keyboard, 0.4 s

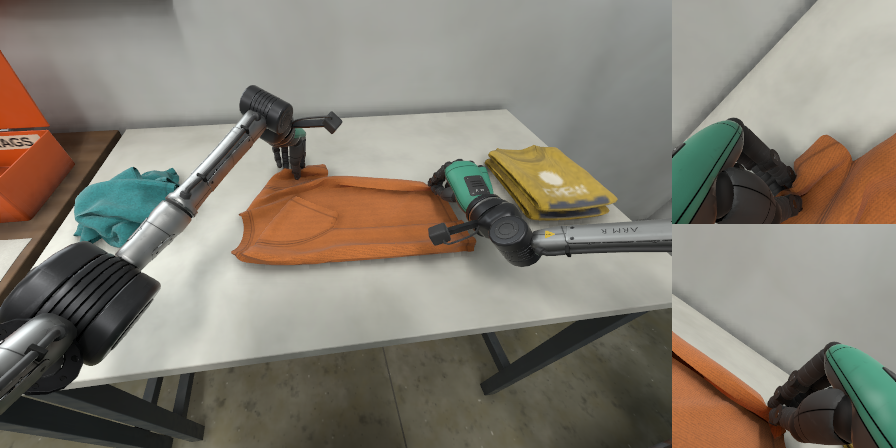R 215 388 458, -10 74 67, -10 -68 73, 0, tips 16 45 125, 22 55 127, 5 50 127, -13 47 122, -28 49 110. L -81 406 531, 0 100 0, -8 0 -100, 1, tips 15 -34 125, 22 -50 126, 4 -50 125, -13 -47 121, -27 -49 109. Base. Head -4 36. Camera 422, 1 74 67, 100 -1 0

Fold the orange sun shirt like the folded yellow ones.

L> r3 x1 thumb 2 -16 -6 index 0 7 -3 middle 1 3 -2
